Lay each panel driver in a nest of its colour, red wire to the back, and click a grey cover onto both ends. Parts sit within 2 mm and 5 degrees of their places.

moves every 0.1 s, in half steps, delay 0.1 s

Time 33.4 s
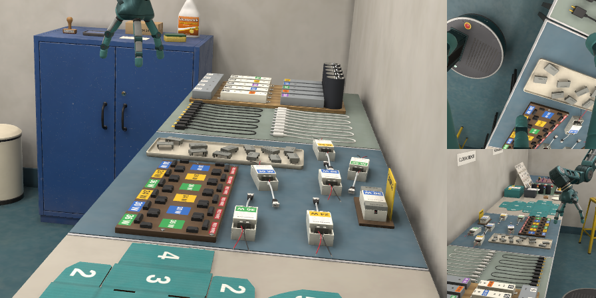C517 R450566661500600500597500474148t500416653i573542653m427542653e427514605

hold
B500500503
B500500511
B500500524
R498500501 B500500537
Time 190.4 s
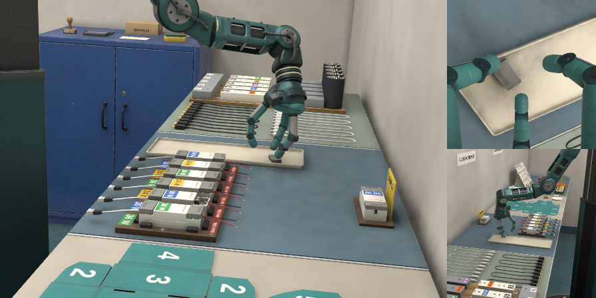C517 R536608613474597498443487581056t500463652i531518652m468518652e480532613

R501510502
R499506508
R498504517
R496502521
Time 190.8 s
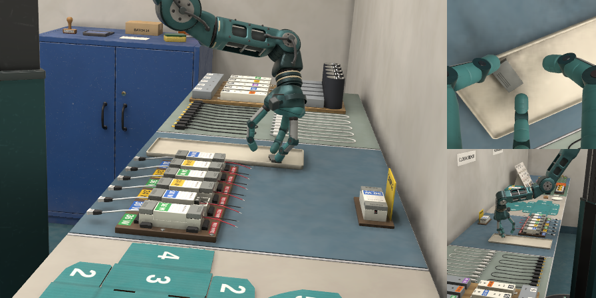C517 R536609615474597498443487581056t500463652i531518652m468518652e481531614

R498502520
R499506511
R500510500t500502500i498499500m502499500
R501510494t500504500i496498500m504498500
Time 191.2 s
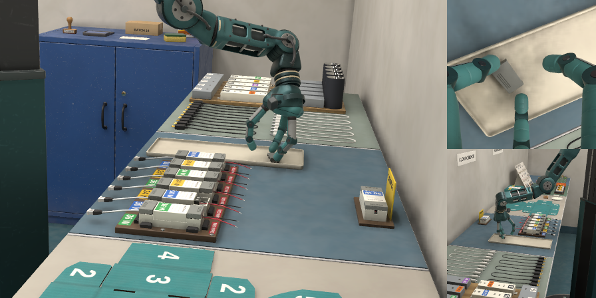C517 R536611617474597497443487581056t500464652i531518652m469518652e481531615

R502508496t500504500
R502506499t500504500i496498500m504498500
Rt500504500i496498500m504498500
Rt500501500i499499500m501499500
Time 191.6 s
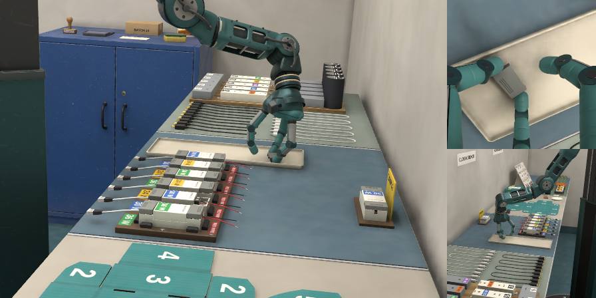C517 R536612617474597498443487581046t500468652i527515652m472516652e482530615

Rt500504498i496497498m505497498
Ri495497498m506496497
Rt500506498i494497498m508496497
R500496500m507496498
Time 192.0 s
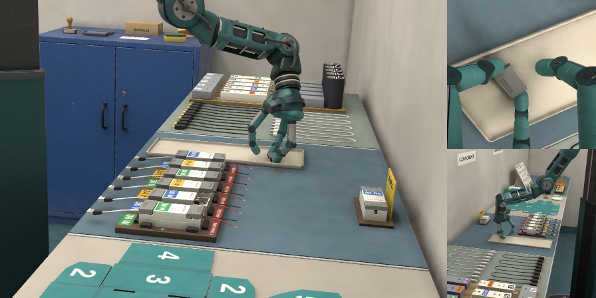C517 R536612617474597498443487581042t500469652i523513651m473515652e482530615

R500486500t500506499
R499472498499500498500
R493460485499502498500
R485454468
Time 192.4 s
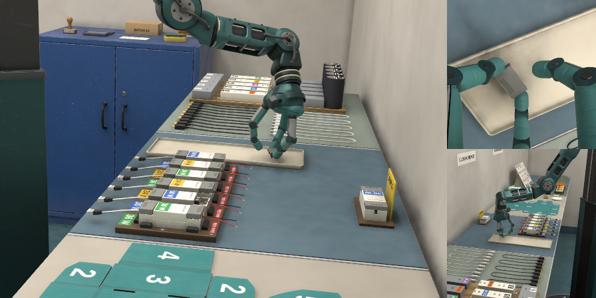C517 R536608617475597497443488581040t500469652i520512650m473515652e481531615

R475456438501504502500
R464462414501506502500
R457470396501508504500
R454476392501506504500
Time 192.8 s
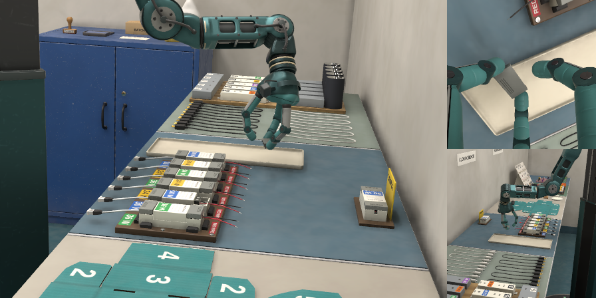C517 R529599600474597499447487584040t500469652i520511650m473515652e470537606

R454482389501506504500
R453488387500506503500
R454492389498508501500
R452494390498508501500
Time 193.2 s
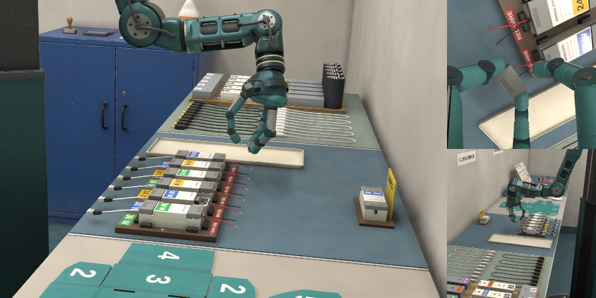C517 R521596580472596501450485585040t500469652i520511650m473515652e463540601

R454496389498508501500
R451498388497508500500
R452502390498508497500
R452506390496506498500
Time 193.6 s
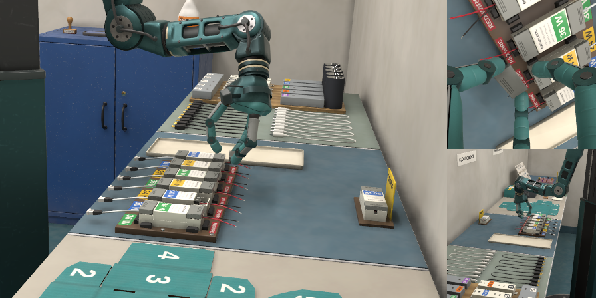C517 R510596555473596503456485589040t500469652i520511650m473515652e457541594

R455510393496506498500
R456512398496506498500
R462516408496506498500
R468518423497504500500
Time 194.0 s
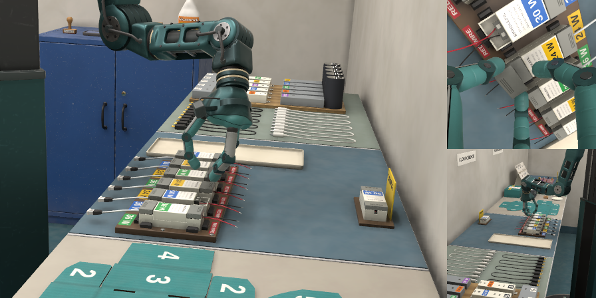C517 R501598534474597502460487591040t500469652i520511650m473515652e456540589

R478522446500502500500
R487524467
R493516485500502500500
hold
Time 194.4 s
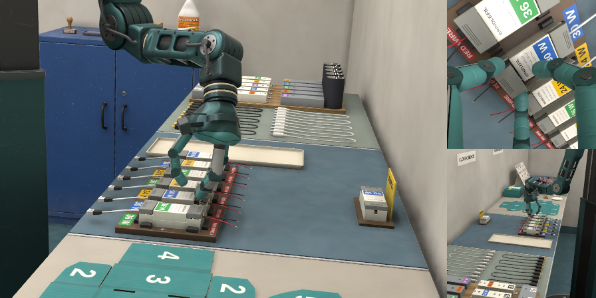C517 R497602526474597503461487591040t500469652i520511650m473515652e457540585

R500500500
hold
hold
R501504502
R502510503498500501500t500504499m505497499
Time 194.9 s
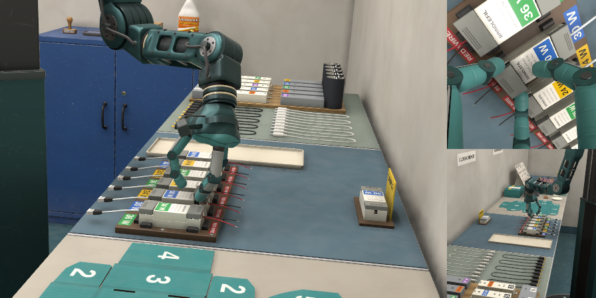C517 R497602526474597503462487591040t500469652i520511650m473515652e457540585

R502514503t500501500m502499500
R501514502t500499500i501500500m499500500
R501510502t500499500i501501500
R500506500t500498499i502501500m498501499
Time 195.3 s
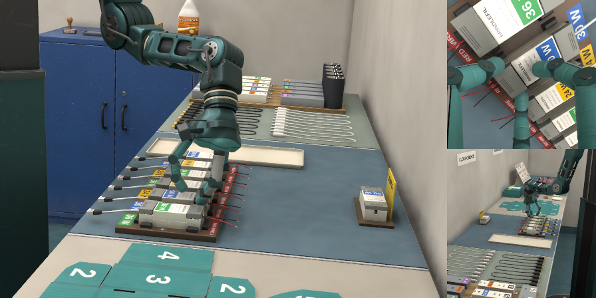C517 R497605526474596502462487592041t500468652i520512650m472516652e457539585

R500502500t500498500i503502500m498501500
Rt500496500i504502500m496502500
Rt500497500
Rt500499500
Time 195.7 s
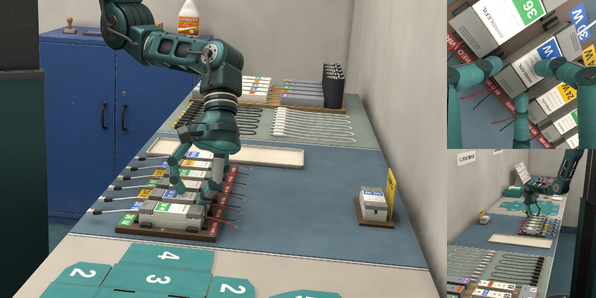C517 R498606526474596502462487592046t500466652i523513650m471517652e457539585

hold
hold
R500490503
R500480503t500502501i502501503m501500501
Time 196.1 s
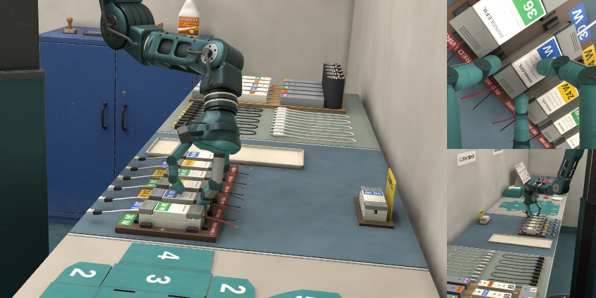C517 R498606526474597502462487592049t500465652i524514650m469518652e457539585

R500478500t500504500i500500502m503498500
R500484500t500505500m504498500
R499486498499502498500t500505500i497498501m504498500
R500486497t500505500i497498500m504498500
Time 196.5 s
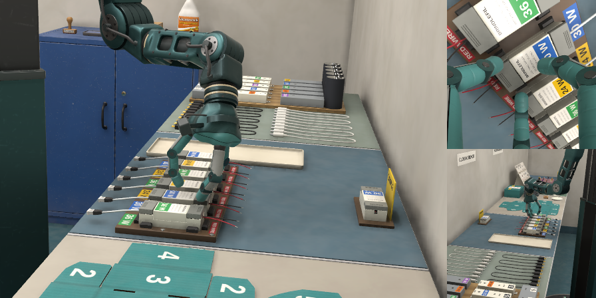C517 R497602527474597502462487592046t500468652i525515652m471517652e457540586

R499486493498506497500t500505500i496498500m504498500
R500486490496510495500t500505500i495497500m504498500
R499486486498512494500t500505500m504498500
R501490484498514494500t500505500i496498500m504498500
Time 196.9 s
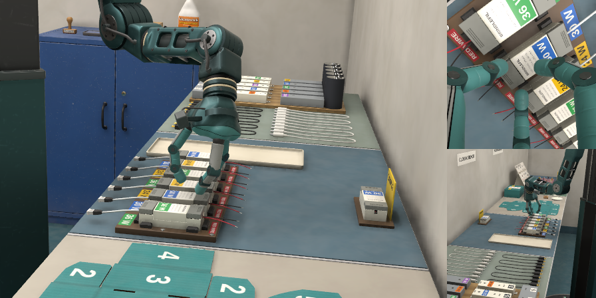C517 R498599525476597502465490593036t500474652i521512652m475514652e456540586

R502492480497518492500t500505500i496497500m504498500
R501494479495520491500t500505500i496497500m504498500
R500496477497520490500t500505500i496497500m504498500
R500498477497520490500t500505500i495497500m504498500
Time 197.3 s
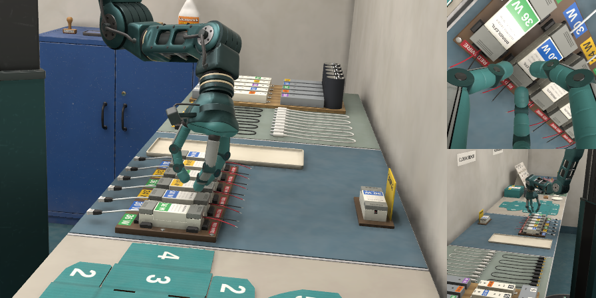C517 R498597522482598502476493597025t500480652i517510653m479512652e457539584

R500500477497522490500t500505500i495497500m504498500
R500500477495522491500t500505500i495497500m504498500
R500502477495520491500t500505500i495497500m504498500
R500504477495518491500t500505500i495497500m504498500
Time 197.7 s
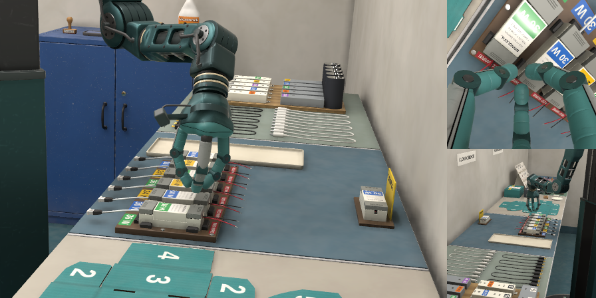C517 R498597516490599502492497600012t500487652i511506653m484509652e458538581

R500506480497518490500t500505500i495497500m504498500
R501508482498516491500t500505500i495497500m504498500
R501510484498514494500t500505500m504497500
R500510487498512494500i497498499m504497500
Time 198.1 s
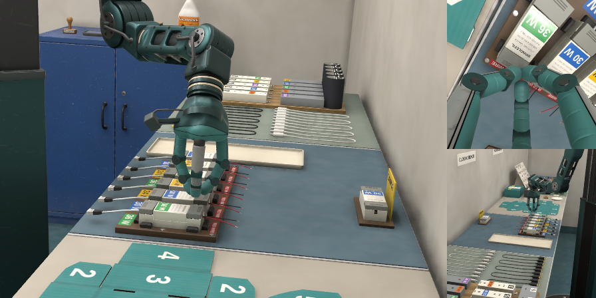C517 R498598513496600501503499600003t500492653i507504654m488507653e458538580

R500512490499510496500m505497500
R501512492498508497500m505497500
R501512494499504498500m505497499
R499512498t500506497i493496496m504498497
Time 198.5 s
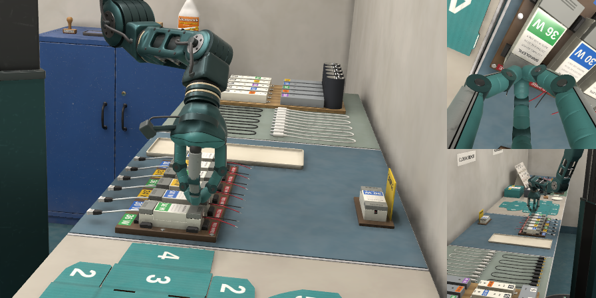C517 R498601510500600500511500599000t500493654i507504654m492505654e459537578

R500518500t500505497i494496496m503498497
R500524500
R500522500t500506497i493496496m505497497
R500526503t500508496i490494495m508496496
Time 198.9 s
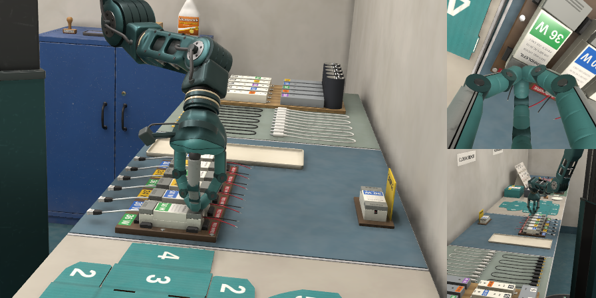C517 R499603510500600500511500599000t500493653i506504653m492505653e459537578

R498526504
R498526504
hold
hold
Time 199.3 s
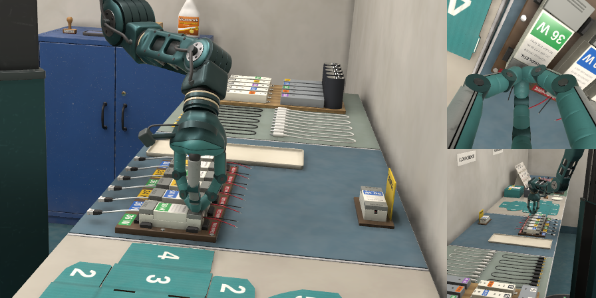C517 R499604510500600499511501599000t500494653i506503653m493504652e459537577

R498508504
R499492508
R503484533
R508482559
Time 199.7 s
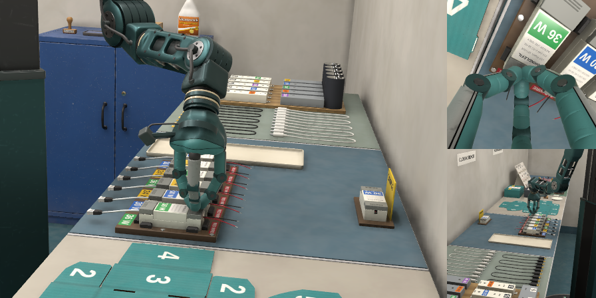C517 R499602512500600500511500599000t500493653i506504654m493504652e458538580

R507494581
R507506578
R506520551
R505526516
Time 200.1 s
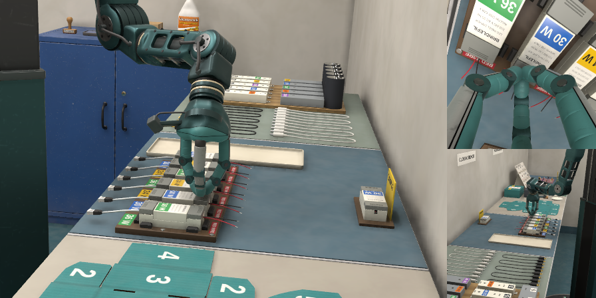C517 R500602525500600499511501599000t500493653i506504654m493504652e455540587

R502524499
R502526499t500507497i492495496m506497497
R498526501t500508496i491495495m507496496
hold
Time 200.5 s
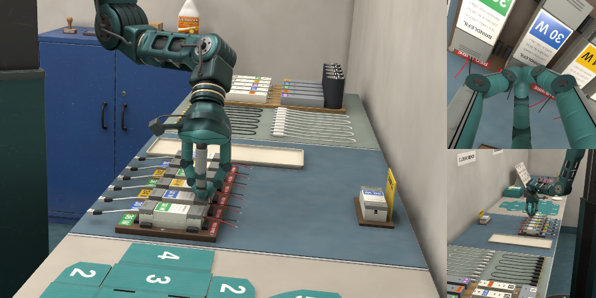C517 R501604526500600499511501599000t500493653i506503653m493504652e454540588

hold
R500508500
R499492506
R503484530
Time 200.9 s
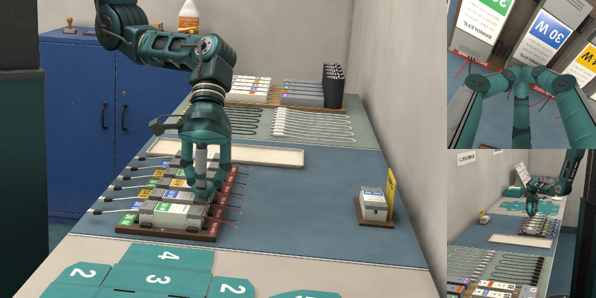C517 R501603526500600500511500599000t500493653i506504653m493504652e454541588

R507480558
R506494579
R506508576
R504520548
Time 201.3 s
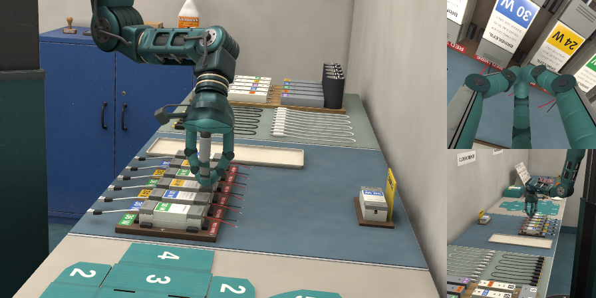C517 R502602538500600500511500599000t500493653i506504653m493504652e451542593

R502526516
R502524499
R502526499t500507497i492495496m506497497
R500526500t500508497i491495495m507496496
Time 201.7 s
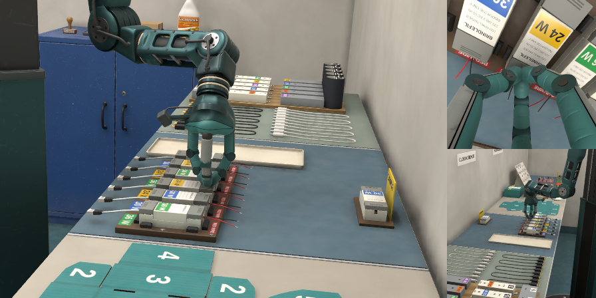C517 R503604542500600499511501599000t500494653i506503653m493504652e449542595

hold
R503502498500500500500
hold
hold
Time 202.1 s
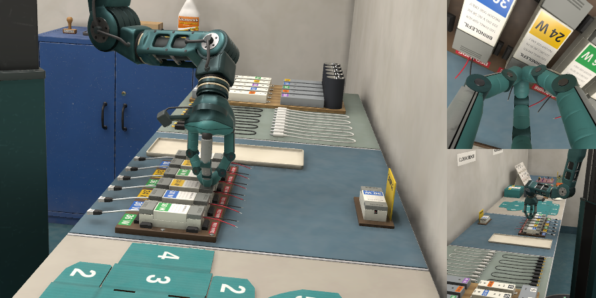C517 R503604542500600499511501599000t500494653i506504653m493504652e449542595

Ri490494495
R500504500
R500502500
R500498500501500502500
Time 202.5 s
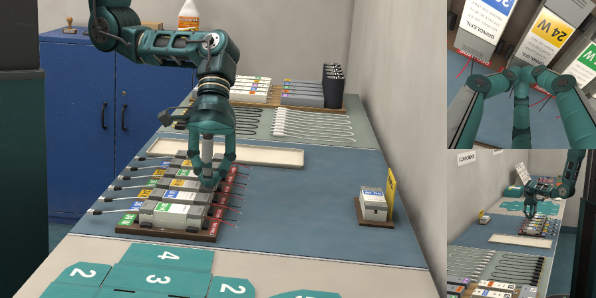C517 R503604541501600499511501599000t500494654i506504653m493504652e449542595

R502494509
R503486536
R504486563502500499500
R503498579
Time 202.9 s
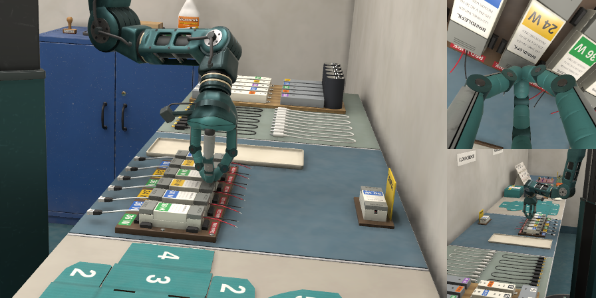C517 R504602546500600499511501599000t500493654i506504654m493504652e449542596

R502512572503500500500
R500522543
R503526513
R503526500t500506497i493496496m505497497
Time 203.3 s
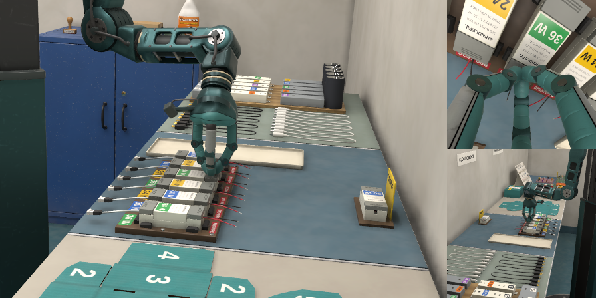C517 R504603557500600500511500599000t500494654i506504653m493504652e445543599

R501528502t500508496i490494495m507496496
R503528500
hold
hold
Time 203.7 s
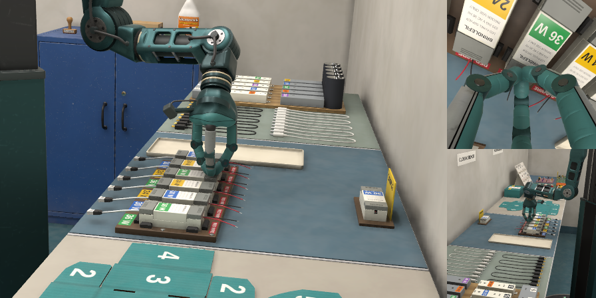C517 R504604557500600500511500599000t500494653i506504653m493504652e445543599

R503510500
R502496506
R505488532
R505484559
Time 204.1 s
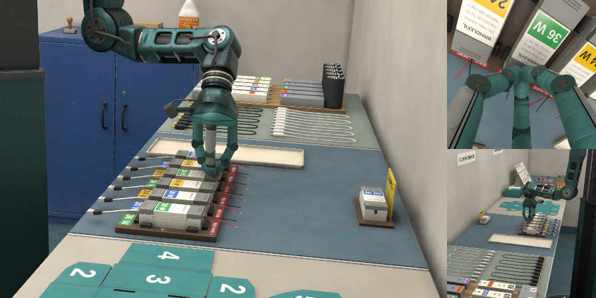C517 R505603560500600501511499599000t500493654i506504654m493504652e444543600

R503492576
R504506573
R504520548
R504526518
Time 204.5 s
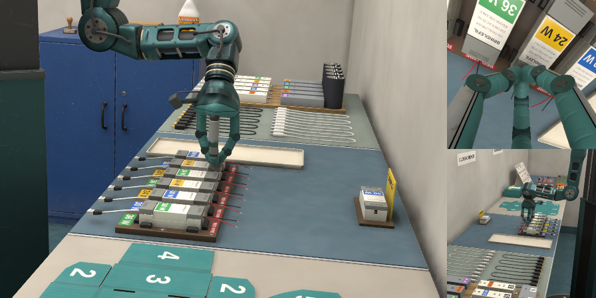C517 R505603573500600500511500599000t500493654i506504654m493504652e443543601

R503524500
R502528499
hold
R503528500
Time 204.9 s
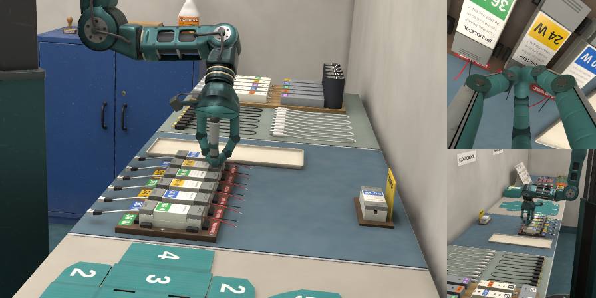C517 R505604573501600500511500599000t500494653i506503653m493504652e443543601

hold
hold
R503510500
R502496506
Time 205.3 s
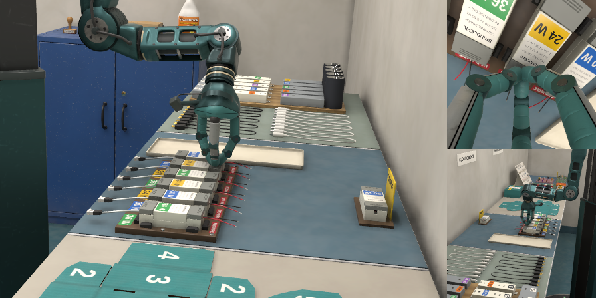C517 R505604573500600500511500599000t500494653i506503653m493504652e443543601

R505486529
R507484558
R506494576
R505508575
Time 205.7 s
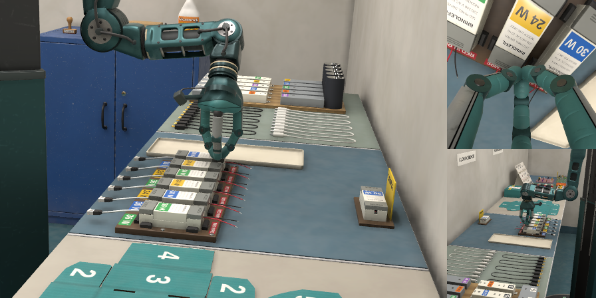C517 R507602583500600500511500599000t500493654i506504654m493504652e443543602

R504518548
R504524518
R503524500
R502528499
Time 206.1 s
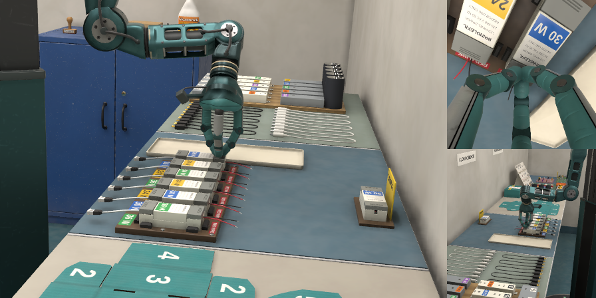C517 R507603589500600500511500599000t500493653i506503653m493504652e444543602

hold
R501528502
hold
hold
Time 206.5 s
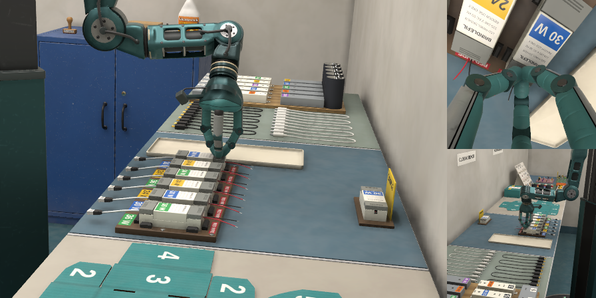C517 R507604589501600500511500599000t500493653i506503653m493504652e444543602

R500510500
R497494500
R477486503
R452482504
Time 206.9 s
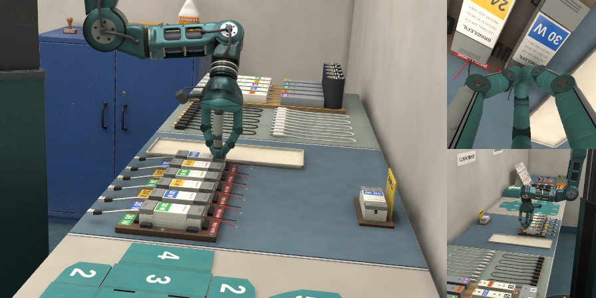C517 R507603589500600500511500599000t500493654i506504654m493504652e443543602

R425488508
R415494508
R425506508
R444514506
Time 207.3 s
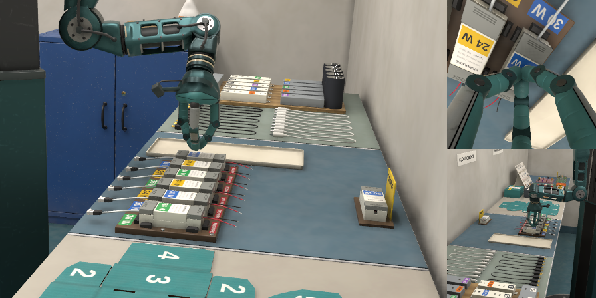C517 R491601591500600500511500599000t500493654i506504654m493504652e427542601

R471522505
R491526502t500506497i493496496m504497498
R500524500i494496496
R500528500t500508496i490494495m507496496
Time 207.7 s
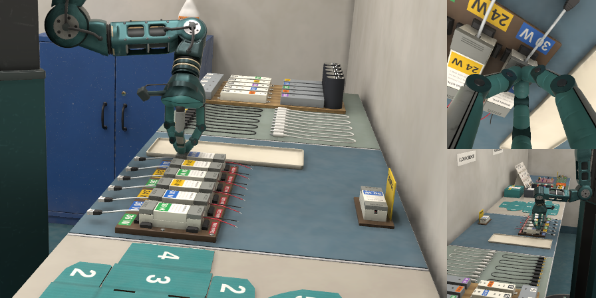C517 R487604592500600500511500599000t500493653i506503653m492504653e424542600

hold
R500526500
hold
hold
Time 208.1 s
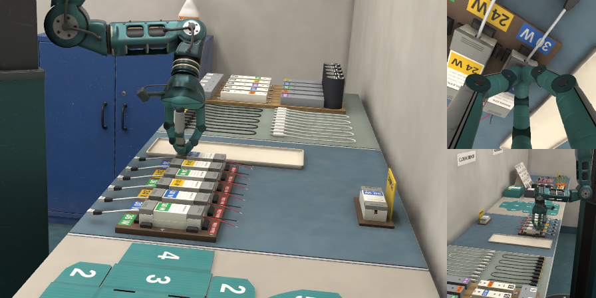C517 R487604592501600500511500599000t500494653i506503653m493504652e424542600

R500510500
R499494496501502502500i491495495
R497486470501514502500
R493484439500528500500
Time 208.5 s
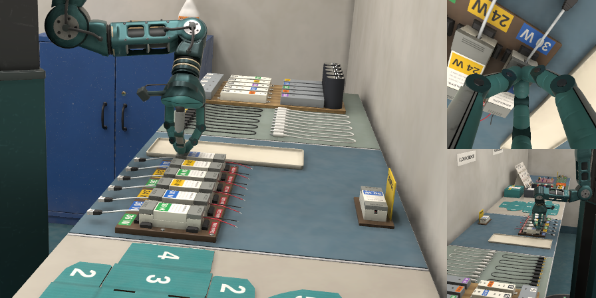C517 R487603591500600501512499599000t500493653i506503654m493504652e424542600

R491494423500536500500
R491508426500536500500
R496520452498524501500
R498524481
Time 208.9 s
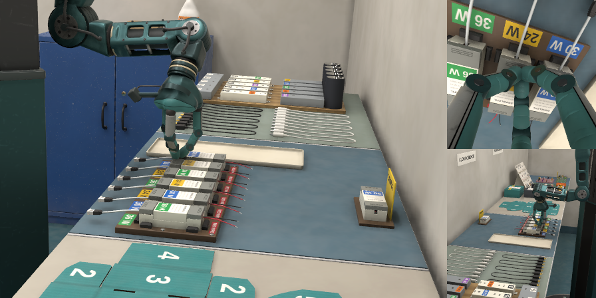C517 R485603577500600502535498594000t500493653i506504653m493504652e426542604

R502522499497500500500
R500528503
hold
hold
